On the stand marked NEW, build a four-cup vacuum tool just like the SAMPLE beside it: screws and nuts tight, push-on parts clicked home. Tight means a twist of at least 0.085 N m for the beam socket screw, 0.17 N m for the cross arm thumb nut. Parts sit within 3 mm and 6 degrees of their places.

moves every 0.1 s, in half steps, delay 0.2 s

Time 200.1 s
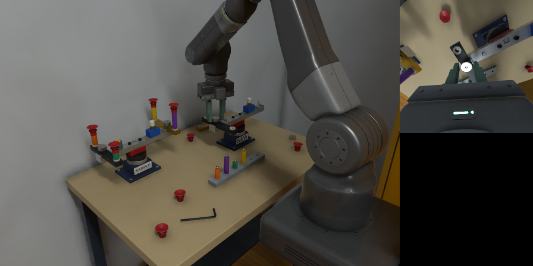C525 R512610507500600500593500536034e536484447

hold
hold
hold
hold
hold
hold
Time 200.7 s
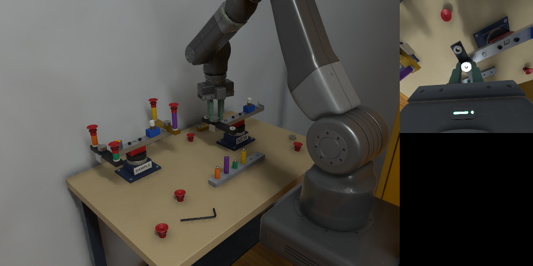C525 R512610506500600500593500537023e536484447

hold
R500498500501544502500
R500498500501588502500
R500498500501602502500
R500498500501604502500
R500498500501604502500
R500498500501604502500
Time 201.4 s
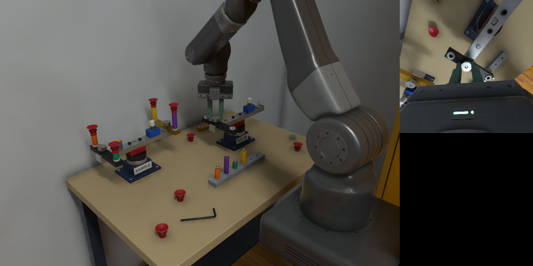C525 R512610506500600500597500478022e536484447

R502498499500604500500
R502498499500604500500
R502498499500604500500
R502498499500604500500
R502498499500606500500
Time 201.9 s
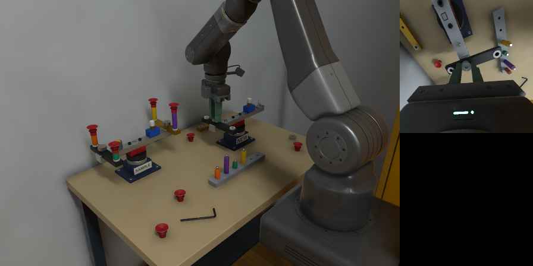C525 R511610507500600500536500407022e536484447

R502498499500606500500
R500498497500604500500
R502498496500604500500
R502498496500604500500
R502498496500604500500
